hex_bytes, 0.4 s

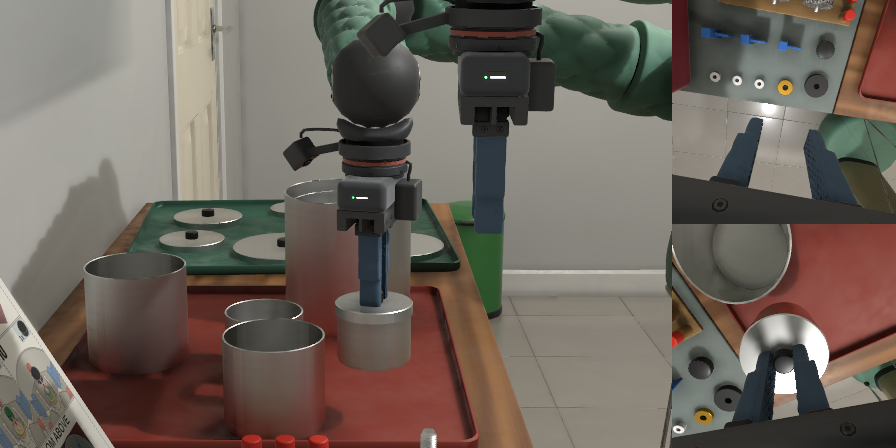R 37 331 1072, 0 100 0, 27 0 96, 17. L 114 192 827, 0 100 0, 9 0 100, 38. Base. Camera 479, 0 24 97, 100 0 0

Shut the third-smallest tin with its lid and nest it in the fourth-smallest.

A10960597806806800FFF8017FE801800800800A7B800800800
